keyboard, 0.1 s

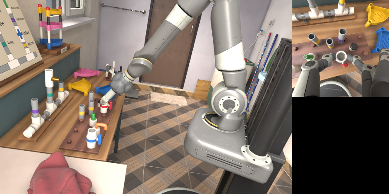R -127 462 913, -54 82 20, 29 -4 96, 26, tips 0 -23 175, 30 118 163, 0 25 177, -30 118 163. Base. Camera 544, 7 42 91, 99 -15 0

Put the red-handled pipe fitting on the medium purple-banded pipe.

> r6 x15 index 0 -2 2 ring 0 -2 2
